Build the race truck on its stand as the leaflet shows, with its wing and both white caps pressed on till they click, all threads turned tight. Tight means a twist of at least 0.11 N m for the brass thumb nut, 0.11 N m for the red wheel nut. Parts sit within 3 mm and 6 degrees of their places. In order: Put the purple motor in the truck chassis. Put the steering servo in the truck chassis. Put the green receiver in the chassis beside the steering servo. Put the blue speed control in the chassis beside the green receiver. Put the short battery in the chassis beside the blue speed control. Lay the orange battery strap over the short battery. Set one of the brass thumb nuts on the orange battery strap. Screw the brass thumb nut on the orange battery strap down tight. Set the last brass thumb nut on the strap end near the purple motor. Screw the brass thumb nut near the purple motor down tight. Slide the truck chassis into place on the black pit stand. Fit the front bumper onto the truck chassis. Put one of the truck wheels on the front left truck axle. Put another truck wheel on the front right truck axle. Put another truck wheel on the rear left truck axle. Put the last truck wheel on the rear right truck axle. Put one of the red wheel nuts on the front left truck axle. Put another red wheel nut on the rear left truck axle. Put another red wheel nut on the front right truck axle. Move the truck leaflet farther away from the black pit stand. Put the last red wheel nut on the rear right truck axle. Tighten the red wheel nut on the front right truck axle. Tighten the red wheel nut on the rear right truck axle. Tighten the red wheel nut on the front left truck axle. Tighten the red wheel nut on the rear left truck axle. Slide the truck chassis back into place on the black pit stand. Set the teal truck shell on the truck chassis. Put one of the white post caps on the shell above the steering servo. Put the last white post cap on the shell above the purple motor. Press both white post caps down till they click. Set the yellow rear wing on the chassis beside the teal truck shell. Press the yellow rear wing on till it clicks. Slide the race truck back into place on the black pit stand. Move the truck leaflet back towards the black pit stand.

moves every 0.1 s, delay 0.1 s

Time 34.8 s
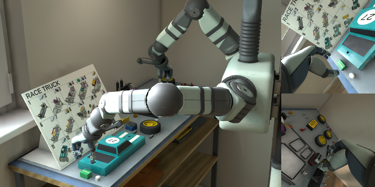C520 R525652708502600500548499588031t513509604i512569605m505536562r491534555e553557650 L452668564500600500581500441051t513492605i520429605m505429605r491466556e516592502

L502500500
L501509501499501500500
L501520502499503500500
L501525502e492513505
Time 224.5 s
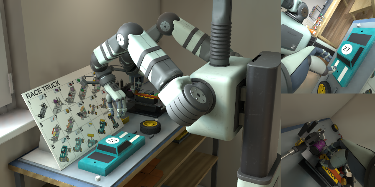C520 R491662712501600499525501597022t513521604i520556605m505556605r492536547e530569655 L475652620501600501427500568024t513479604i520443606m505443606r491466555e493569585

R500499499500451500500i500501500m500502500r500498505
R500499499500451500500t500500501r500498505
R501499499500450501500r500499505
R501499499500450501500
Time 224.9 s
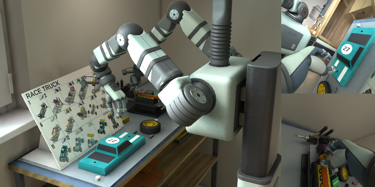C520 R491661711501600499456501590024t513521604i520557605m505557605r492533553e540560660 L475652620501600501427500568024t513479604i520443606m505443606r491466555e493569585

R501499500500449501500
R500499500500449501500
R500499499500450500500
R500499499501450500500
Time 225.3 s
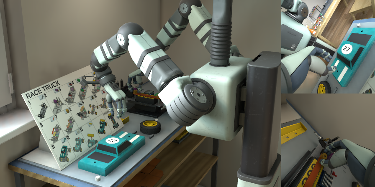C520 R491661711500600500408500538023t513521605i520557605m505557605r492533555e551560674 L475652620501600501427500568024t513479604i520443606m505443606r491466555e493569585

R500499498501450501500
R501499498500450501500
R501499499500457500500
R501499499500466500500
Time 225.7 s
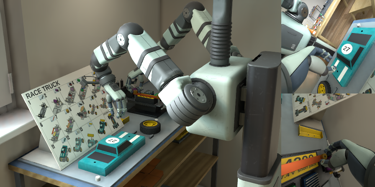C520 R491661712499600500404499471023t513521605i520557605m505557605r492533555e554569685 L475652620501600501427500568024t513479604i520443606m505443606r491466555e493569585

R501500498500482500500
R501501498500494500500
R500501497
hold
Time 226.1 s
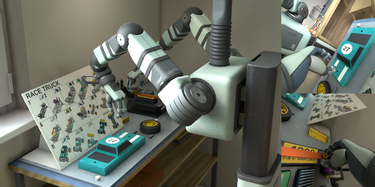C520 R491661712499600500410499456023t513521605i520557605m505557605r492533555e554573688 L475652620501600501427500568024t513479604i520443606m505443606r491466555e493569585

hold
R500499499
hold
hold
hold
R501499499
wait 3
Rt500504500i500498500m500496500
Rt500506500i500496500m500495500
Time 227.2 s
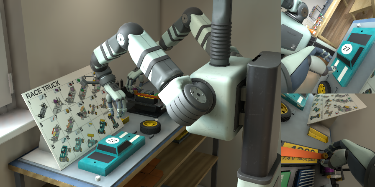C520 R491662712499600500410499456022t513522605i520557605m505557605r492533555e554573688 L475652620501600501427500568024t513479604i520443606m505443606r491466555e493569585

Rm500495500
Rt500505500i500496500m500495500
Rt500500499i500496501m500495500
Rt500502499i500501500m500499499
Rt500509498i500498499m500497498
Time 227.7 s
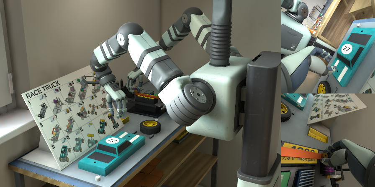C520 R491662712499600500410499456014t513525605i520553606m505552606r492533555e554573688 L475652620501600501427500568024t513479604i520443606m505443606r491466555e493569585

Rt501515496i499496498m500495497r500500498
Rt501517495i499493498m500493497
Rr500500497
R500498498500506500500i499493498m500492497
R500498498500517500500r500500498
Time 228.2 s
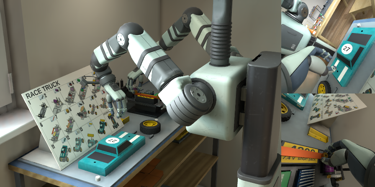C520 R491662712499600500410499456011t513528605i520553605m505551605r492533553e554573688 L475652620501600501427500568024t513479604i520443606m505443606r491466555e493569585

R499499498500530500500r500500498
R499499499501541500500
R500499499501547500500t503516494r500500498
R500499499500548500500
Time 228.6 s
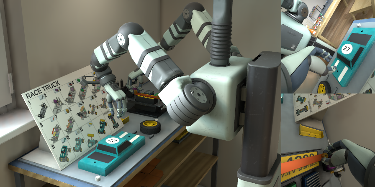C520 R491662712499600500400499502011t509528604i520552605m505551605r492534550e553564680 L476652620501600501427500568024t513479604i520443606m505443606r491466555e493569585

R500499500500549500500t508516495r500501498
R500499499500549500500
R500499498500550500500t512514495i498493497
R499499498500549500500
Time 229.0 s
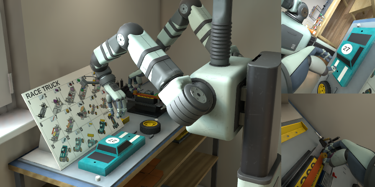C520 R492662712500600500425500566007t508530604i520552605m505547604r492534548e545559666 L475652620501600501427500568024t513479604i520443606m505443606r491466555e493569585

R499499499500549499500t510514495i498491497m500498499r500501499
R498499499500549499500
R498499499500549500500
R499499500501550500500
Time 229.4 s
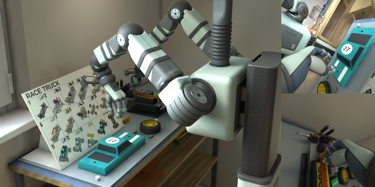C520 R492662712501600499475501597008t511529604i520553605m505546604r492535547e537562658 L475652620501600501427500568024t513479604i520443606m505443606r491466555e493569585

R500499500500550500500
R500499500500550500500
R501499501500550500500t509516495r500501500
R502499502500550499500
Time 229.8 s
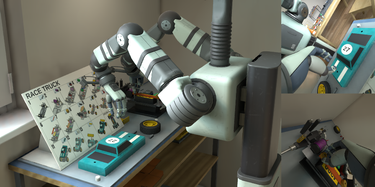C520 R491662711501600499552501586008t510529604i520552605m505546604r492535547e524577655 L475652620501600501427500568024t513479604i520443606m505443606r491466555e493569585

R502499502500546500500t510516494m499500500
R501499502500538501500t511517494i499494498m500498499
R501499502500526501500m500498499
R501499502500512500500
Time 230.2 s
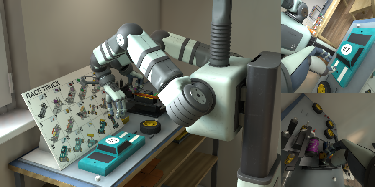C520 R491662711501600498589500546006t508529604i519550605m505546603r492536547e519592656 L475652620501600501427500568024t513479604i520443606m505443606r491466555e493569585

hold
hold
Rt509512496i499495498
Rt503504499i500498499m500499500
Rt500499500i500501500m500501500
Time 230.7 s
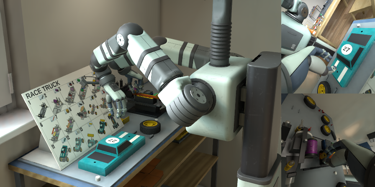C520 R491662711501600499593500537006t508529604i519551605m505545603r492536547e517596656 L475652620501600501427500568024t513479604i520443606m505443606r491466555e493569585

hold
Rt502500500i500501500m500501500
Rt503500500i500502500m500502500
Rt504498500i500504500m500504500
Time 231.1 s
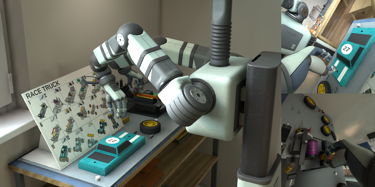C520 R492662712501600499593500536010t505526604i519552604m505547603r492536547e518596656 L475652620501600501427500568024t513479604i520443606m505443606r491466555e493569585

Rt506495500i500506501m500508501r500499502
Rt508494500m500508501r500499504
Rt508496500m500506501r500499504
Ri501500500m500503501r500499505
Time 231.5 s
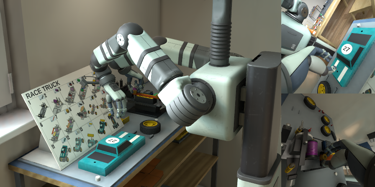C520 R491662712501600499593500536023t512521604i519557605m505555604r492535550e518596656 L475652620501600501427500568024t513479604i520443606m505443606r491466555e493569585

R501499499499500500500t500501501r500499504
R500497499499498500500m500501501r500499503
R500497500500489500500
R501498500500477500500t499501500r500500501
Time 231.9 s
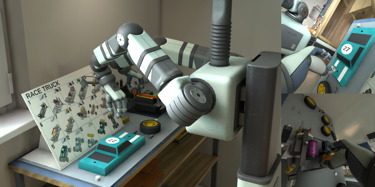C520 R491662712501600498592500539024t513521605i520557605m505557605r492534554e518595656 L475652620501600501427500568024t513479604i520443606m505443606r491466555e493569585

R502499499500464500500
R502499498500456500500e520451499
R501498498500452501500
R501499499500451501500
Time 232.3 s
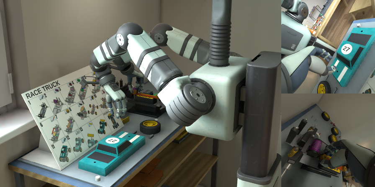C520 R491662712502600498559500580024t513521605i520557605m505557605r492534555e526575656 L475652620501600501427500568024t513479604i520443606m505443606r491466555e493569585

R500500499500452501500
R500500499500451501500
R500499499500452501500
R501499500501452501500
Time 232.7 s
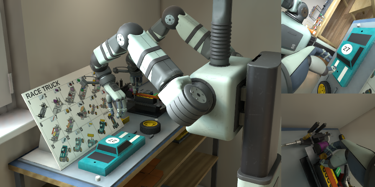C520 R491662712501600499493502600024t512521605i520557605m505557605r492534555e536563658 L475652620501600501427500568024t513479604i520443606m505443606r491466555e493569585

R501499500501452500500
R501499499500452500500
R500498499500451500500
R500499499500451501500
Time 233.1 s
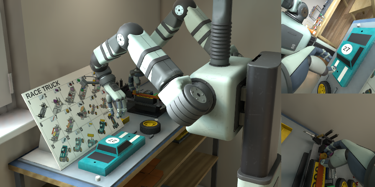C520 R491661712501600500438501578024t512521605i520557605m505557605r492534555e545559665 L475652620501600501427500568024t513479604i520443606m505443606r491466555e493569585

R500499500500450501500
R501499499500451501500
R501499499500458500500
R501499498500468500500
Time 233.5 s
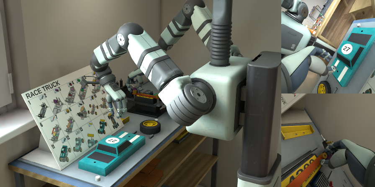C520 R491661712499600500401499513024t512521605i520557605m505557605r492534555e555564681 L475652620501600501427500568024t513479604i520443606m505443606r491466555e493569585

R500500498500481500500
R500502498
hold
hold
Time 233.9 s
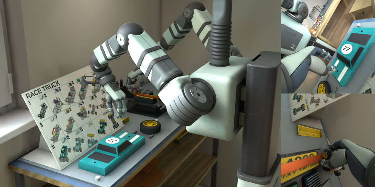C520 R491661712499600500401499489023t512521605i520557605m505557605r492534555e555567684 L475652620501600501427500568024t513479604i520443606m505443606r491466555e493569585

hold
Rm500501500
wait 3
Rm500502500
hold
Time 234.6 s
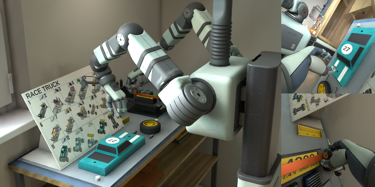C520 R491662712500600500401500490023t512521605i520557605m505557605r492534555e555567684 L475652620501600501427500568024t513479604i520443606m505443606r491466555e493569585

Rm500502501
hold
Rt500504500i499497500m500498501
R500500499t500506500i499495500m500496500
Ri500495500m500495500
Rt500505500i500495500m500495500
R501499499t501500500i500500499m500495500
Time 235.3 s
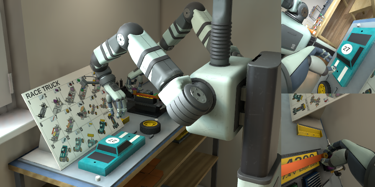C520 R490662712499600500401499490014t512526605i520553606m505552606r492534555e555567684 L475652620501600501427500568024t513479604i520443606m505443606r491466555e493569585

Rt501502500i500498500m500499500
Rt501510497i499495499m500497498r500500499
Rt502517494i499491497m499494496r500500497
Rt502515495
Rt503514495i498491497m500493497r500500498
Rm500494498r500500498
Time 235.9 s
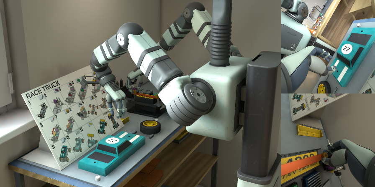C520 R491662712500600500401500490011t511529604i520552605m505551604r492534552e555567684 L475652620501600501427500568024t513479604i520443606m505443606r491466555e493569585

Rr500500498
R501499498501504500500r500500498
R501499498501511500500
R501499498500520500500r500500498
R501499498500528500500t505514495i499490497
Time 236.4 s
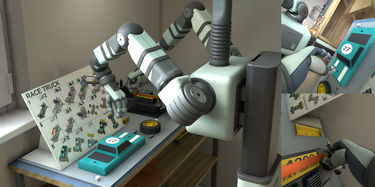C520 R491662712500600501400500496011t510529604i520552605m505551605r492534550e555566683 L475652620501600501427500568024t513479604i520443606m505443606r491466555e493569585

R500499499500531500500t507516495i498489497m500493497r500501498
R500499499500532500500t509518494m500492497
R501499499500533500500t512519493i497490496m500491496
R501499499500533500500t514518493r499501499
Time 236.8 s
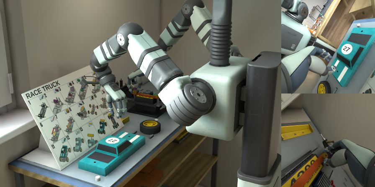C520 R490662712500600500410500543007t505531603i521550605m505550605r492535548e551560674 L475652620501600501427500568024t513479604i520443606m505443606r491466555e493569585

R501499500500533499500t514517493i498490496
R501499500500533499500
R502499500500531500500t516518494m498489495
R502499499500526500500
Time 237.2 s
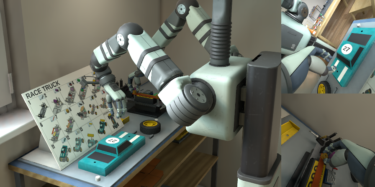C520 R490662712501600500438501578008t505530603i521549605m506553606r491536547e544560665 L475652620501600501427500568024t513479604i520443606m505443606r491466555e493569585

R502499499500518500500t517518493m498487493
R498499498500508500500i496487495m500499499
Rt506517493i497488496m500500501
R497499498
